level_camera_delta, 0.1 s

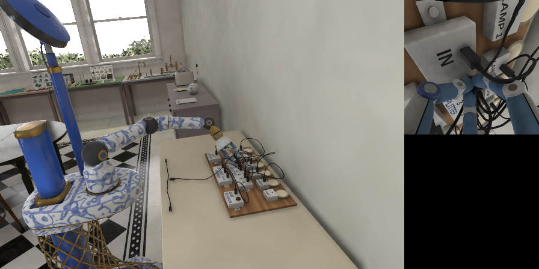R 123 689 1283, 52 79 -31, 70 -61 -38, 4, tips 0 -6 143, 11 3 146, -12 4 146. Base. Camera 750, -3 38 93, 100 9 0

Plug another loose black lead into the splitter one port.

R499506500500500500496t500507496i482493490m518493490 B500500500
